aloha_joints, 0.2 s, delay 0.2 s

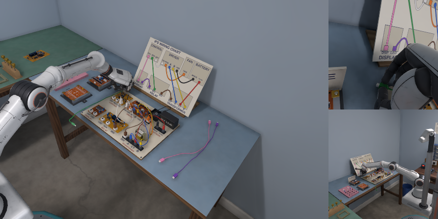R joints -17 62 41 -51 58 59, 925 187 830, 15 11 -98, 80 -60 6, 0, tips 23 52 154, 26 82 156, 9 62 98, -14 58 88, -30 56 79. Torso joints 412. Base. Camera 136 -671 1719, 62 42 -66, 63 -77 11
[-0.304, 1.083, 0.719, -0.890, 1.006, 1.035, 0.00, 0.023, 0.052, 0.154, 0.026, 0.082, 0.156, 0.009, 0.062, 0.098, -0.014, 0.058, 0.088, -0.030, 0.056, 0.079, 0.412, 0.000, 0.000, 0.000]

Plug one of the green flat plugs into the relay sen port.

[-0.304, 1.056, 0.770, -0.894, 0.987, 1.057, 0.00, 0.024, 0.054, 0.153, 0.026, 0.080, 0.156, 0.008, 0.062, 0.099, -0.014, 0.058, 0.088, -0.030, 0.056, 0.079, 0.412, 0.000, 0.000, 0.000]
